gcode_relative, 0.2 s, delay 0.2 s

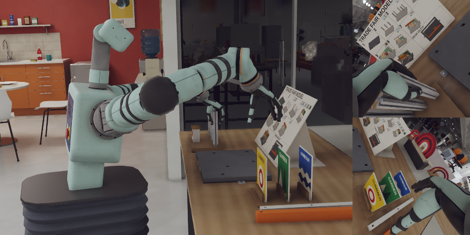R 479 -367 1135, 0 0 -100, 98 20 0, 81, tips 13 -10 103, 18 89 104, 3 90 105. L 585 289 989, 0 0 -100, -97 26 0, 16, tips 14 -25 104, 17 -54 105, 3 -54 105. Base. Camera -128 -1536 1413, 28 94 -20, 96 -29 -3

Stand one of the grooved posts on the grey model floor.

T2 G91 G1 X1.8 Y-36.7 Z6.4 A0.0 B0.0 C0.0 S1.1
